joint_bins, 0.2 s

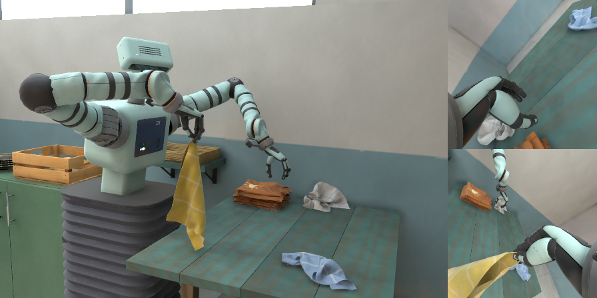R joints 106 104 -73 138 124 -53 27, 371 -183 1151, 12 13 -98, 65 74 18, 0, tips 14 36 104, 18 42 106, 4 34 103. L joints 116 80 -124 121 67 -48 95, 499 270 964, 0 0 -100, -100 2 0, 40, tips 13 -13 104, 18 -65 105, 3 -66 105. Torso joints 245. Base. Camera 919 -1264 1324, -38 91 -16, 92 39 3

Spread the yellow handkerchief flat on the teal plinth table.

125 128 127 130 124 131 128 0 128 128 128 128 128 128 128 128 128 128 128 128 128 128 128 128 126 128 128 128 128 128 128 128 128 128 128 128 128 128
